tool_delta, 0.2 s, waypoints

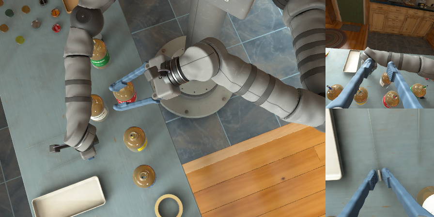R -279 1215 141, -12 99 -8, -43 2 90, 12. L -119 827 234, -84 50 -21, -24 0 97, 36. Camera 1238, -1 97 24, 100 1 0

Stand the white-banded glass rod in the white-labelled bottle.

R500500511500501500500 L500500500500500500500
